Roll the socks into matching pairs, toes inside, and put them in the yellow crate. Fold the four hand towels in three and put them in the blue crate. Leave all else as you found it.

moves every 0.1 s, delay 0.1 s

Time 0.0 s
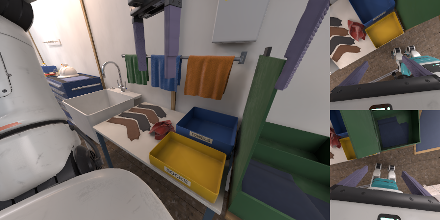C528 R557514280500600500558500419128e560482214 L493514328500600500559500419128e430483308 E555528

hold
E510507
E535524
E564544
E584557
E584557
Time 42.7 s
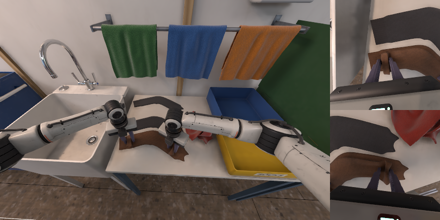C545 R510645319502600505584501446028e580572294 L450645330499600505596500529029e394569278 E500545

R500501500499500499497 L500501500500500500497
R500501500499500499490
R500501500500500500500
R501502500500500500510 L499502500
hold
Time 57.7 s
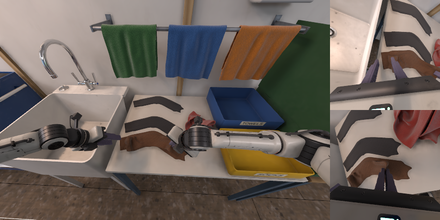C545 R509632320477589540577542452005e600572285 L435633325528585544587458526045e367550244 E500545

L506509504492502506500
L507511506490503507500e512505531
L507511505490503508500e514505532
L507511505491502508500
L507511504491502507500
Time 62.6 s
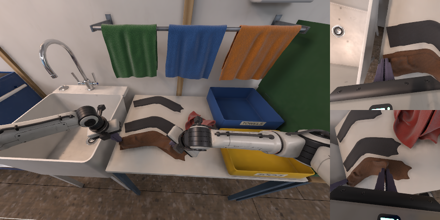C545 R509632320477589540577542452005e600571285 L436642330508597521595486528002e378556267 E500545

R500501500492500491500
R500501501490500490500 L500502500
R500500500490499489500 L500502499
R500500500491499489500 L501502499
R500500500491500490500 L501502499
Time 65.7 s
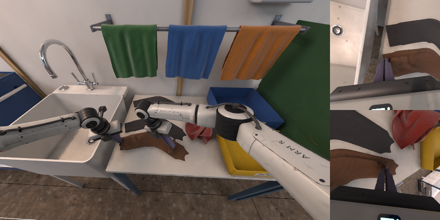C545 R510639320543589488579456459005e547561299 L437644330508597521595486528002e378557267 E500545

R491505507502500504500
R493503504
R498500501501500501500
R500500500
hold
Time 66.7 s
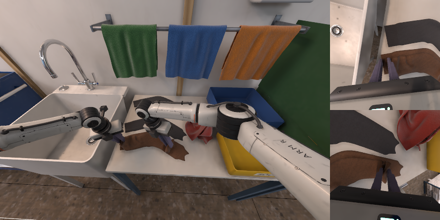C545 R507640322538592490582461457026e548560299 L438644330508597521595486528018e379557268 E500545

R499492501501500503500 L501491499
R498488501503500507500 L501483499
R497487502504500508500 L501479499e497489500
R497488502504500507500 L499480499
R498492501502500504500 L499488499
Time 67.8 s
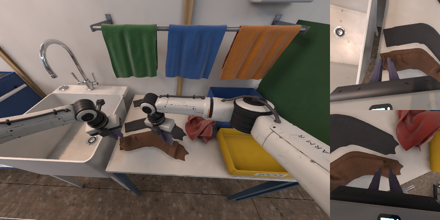C545 R505633322527596496586474456026e557557302 L439634330508597521595486528018e378553267 E500545

R509501496502503504500 L500497500
R517502492505505509500 L500494500
R521502490506506510500 L501492500
R520502489505506510500 L501492500
R519502490504506510500 L499493500
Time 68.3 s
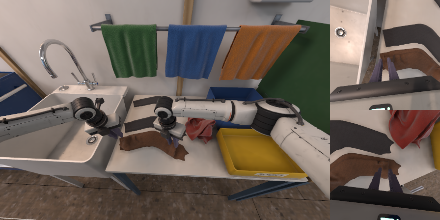C545 R512634319515599502585488448026e572558301 L439631330508597521595486528018e377552267 E500545

R519502490504506510500e541500487 L499493500
R517507490503505508500
R514513490502503506500
R513516490501502505500
R512516491501502505500 L500500500
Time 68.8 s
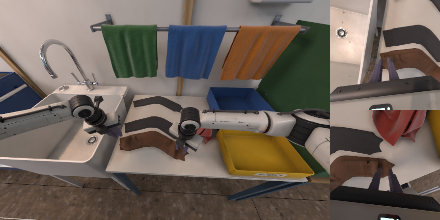C545 R522638314499600508580505441026e594560293 L439629330508597521595486528018e377551267 E500545

R507514494
R502512498500500501500
R501511501
R501510500
R500506500
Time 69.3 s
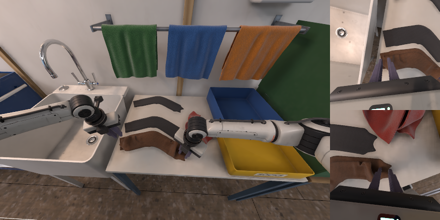C545 R525646312495600508579509440026e600564289 L439629330508597521595486528018e377551267 E500545

hold
hold
R500502500497500498497
R499502500494500496508
hold
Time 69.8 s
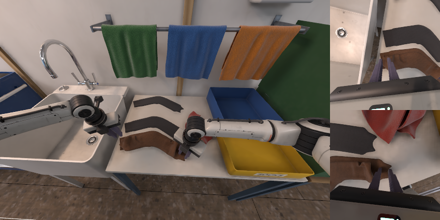C545 R524646312497600505579505439026e598565290 L439629330508597521595486528018e377551267 E500545

R499501500499500499500
R499501501
R499501501500500499497
hold
R499501501
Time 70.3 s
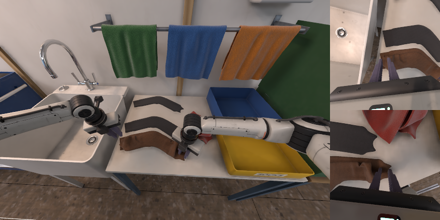C545 R524646312500600503579502439021e596564291 L439629330508597521595486528018e377551267 E500545

R499501501499500500497
hold
R499501501500500500497
hold
R499501501500500500497
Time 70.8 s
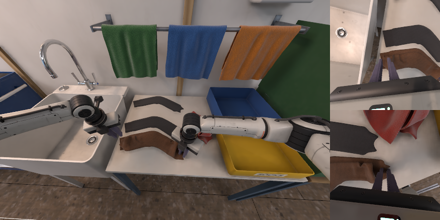C545 R523646313500600503579502439014e595565291 L439629330508597521595486528018e377551267 E500545

hold
R499501500500500500497
R498501501
R499501501500500500497
R499501500
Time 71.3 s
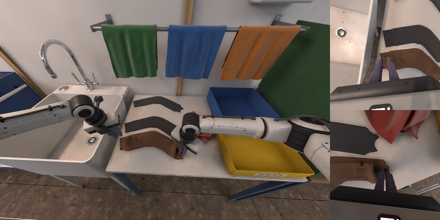C545 R523646313499600503579502439003e594565292 L439629330508597521595486528018e377551267 E500545

hold
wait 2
R499496501498500498508
R498491502497500497500
R497489502497500496500
R497488502497500496500
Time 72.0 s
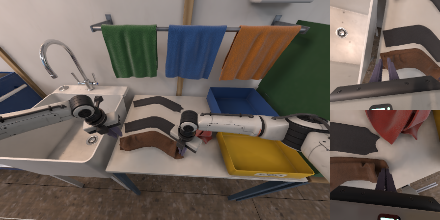C545 R522644313502600500579499439003e592564293 L439629330508597521595486528018e377551267 E500545

R495489504496499494508
R494490505495498492500
R492489506494498492500
R492490506494497492500
R491494507495497492500
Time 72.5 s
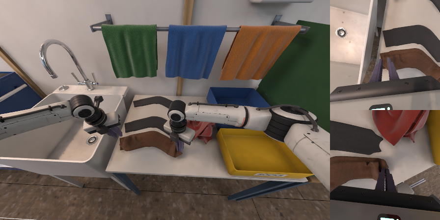C545 R519638316514599492580484442004e581561298 L439629330508597521595486528018e377551267 E500545

R489498508496497492500
R489499509496496493500
R489499509496497493500
R490503508496498494500
R491506507498499496500
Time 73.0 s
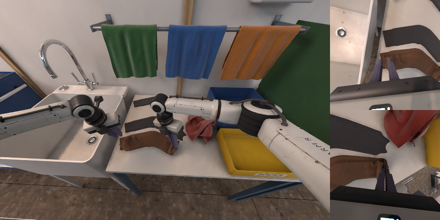C545 R514636320529594484579467449004e562559301 L439629330508597521595486528018e377551267 E500545

R491508507498500497500
R492508507498500497500
R495505504
hold
hold
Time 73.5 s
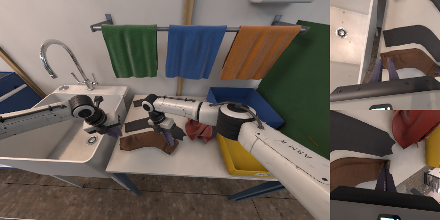C545 R509640323535591479577459451004e548561299 L439629330508597521595486528018e377551267 E500545

R500500500500500500500
hold
R499500500
R498501502501500501500
R496503504502500502500
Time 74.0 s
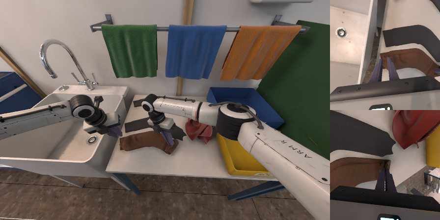C545 R509640323535591480577460451004e548561299 L439629330508597521595486528018e377551267 E500545

R495503504502500503500
R495502504501500503500
R497502503
R498501501
hold
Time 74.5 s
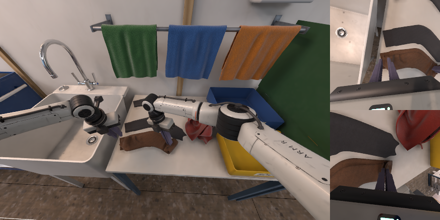C545 R507641325531593482579464450004e548561299 L439629330508597521595486528018e377551267 E500545

hold
R500499500501500500514
R499499501
R498499501
R498498501
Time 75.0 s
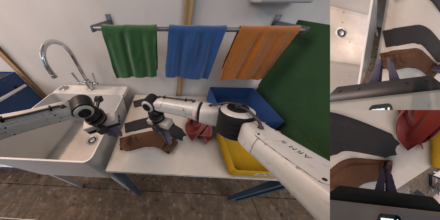C545 R506641325531593483579464450004e548561299 L439629330508597521595486528018e377551267 E500545

R498497502
hold
R499499501
hold
hold
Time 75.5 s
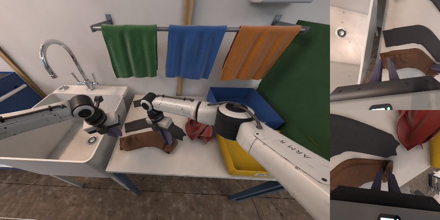C545 R506640326531593483579464450018e547560299 L439629330508597521595486528018e377551267 E500545

hold
R495500504502500503500e503496502
R490498507504500507500
R493493506505500507500
R496488503506499506500
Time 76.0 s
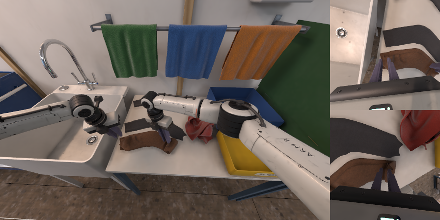C545 R503639328525596486581471448018e549559300 L439629330508597521595486528018e377551267 E500545

R498485502506499505500
R498486502505500505500
R499492501503500503500
R500498500501500501500
hold
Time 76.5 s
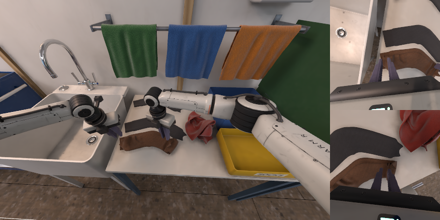C545 R502633329517598495583483447018e558556302 L439629330508597521595486528018e377551267 E500545

hold
hold
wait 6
R512491500504498503500 L511497501499504502534
R524482499509497506500 L521493501499509505500
R529479498510496507500 L526491500499511507500
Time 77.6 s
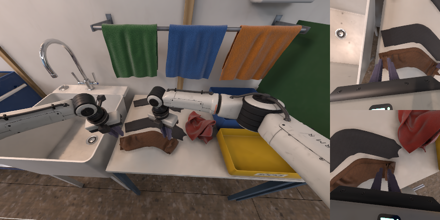C545 R504631329516599498584485448018e563555302 L441629330508598520596487526018e379551269 E500545

R528480497510496507500e552488492 L525492499499511506500
R526480497510496507500e548487489 L524493500499510506500
R528480497509496506500 L525494500499510506500
R533483498506496504500 L529496499500511506500
R537486498504495502500 L532500497501513505500
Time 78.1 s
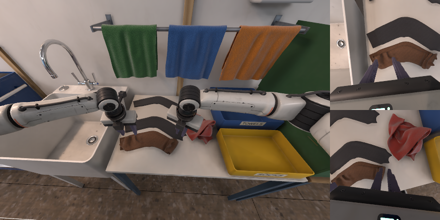C545 R520620328501598519588508454018e591549297 L454625330500598517600499506052e390551282 E500545

R538486498503495501500 L533502496501513505500e528500520
R538486498503495501500 L533501495501513505500e531498520
R539486498503495501500 L533501495501513506500e531499518
R539487497503495501500 L533502495501513505500e532500516
R539487497503495501500 L533501496501512505500
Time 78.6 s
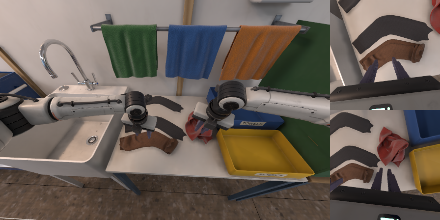C545 R543611327495596527592515465018e614545283 L475625328493598520597512478052e406551293 E500545

R539487498503495501500 L533501495501512505500
R538490499502495501500 L536504493502512506500
R537495498500496500500 L538507492503510506500
R537497498499497500500 L539507491504510506500
R537497498500497500500 L539507491504510506500
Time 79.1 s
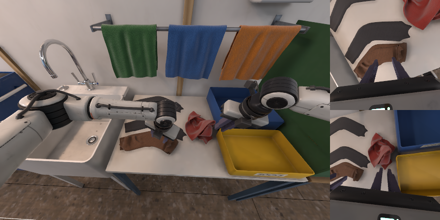C545 R564606326491595530595518474018e630542262 L495627324486596525588523459052e427552300 E500545

R537497498500496499500 L539507491504509507500e548501501
R535497498500496499500 L536508491503509506500e545501498
R521497499500498500500 L521512495502506503500
R506499500 L505517499
L499519501
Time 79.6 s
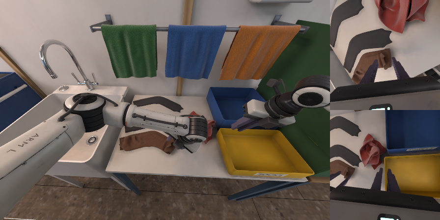C545 R580604325489595529596518479018e636540248 L511632321481592533578535448052e450554301 E500545

L498518502
L499518501
L499517501
L499510500
L499503500
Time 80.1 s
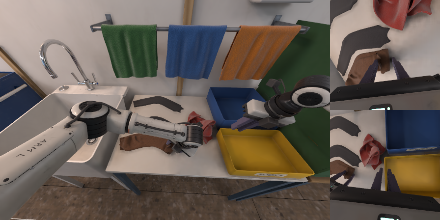C545 R580604325489595529596517479018e636540248 L510643321481593533578534448052e451560299 E500545

hold
L500500500
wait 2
L499501501499500498500
L498502501497500495500
L498502501496500494500
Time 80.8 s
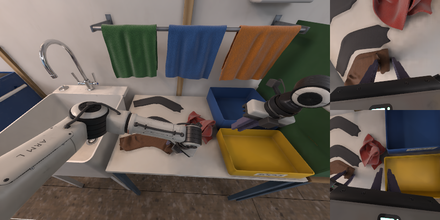C545 R580604325489595529596517479018e636540248 L510643321482593533579534448052e449560299 E500545

L498502502496500495500
hold
L500501500499500499500
hold
L499500500
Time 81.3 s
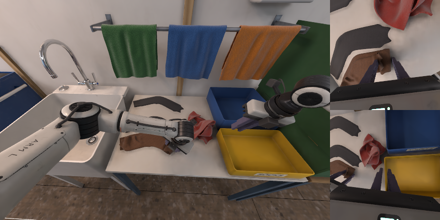C545 R580604325489595529596517479018e636540248 L509644322490596527581524446052e444561299 E500545

hold
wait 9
L500501500500500500465
hold
L499501500
hold
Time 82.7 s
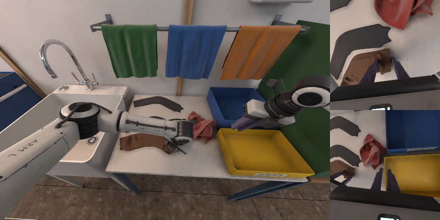C545 R580604325489595529596517479018e636541248 L509644322490596527581524446049e444561299 E500545

L499501501
L500502501
L500501500
hold
hold
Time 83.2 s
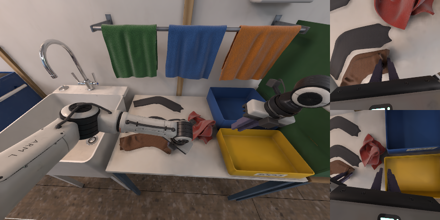C545 R580604325489595529596517479018e636540248 L509645322490596527581524446017e443561299 E500545

hold
L500499500497500495500
L500498500493500490500e477497501
L499498500492500488500
L500497500492500488500
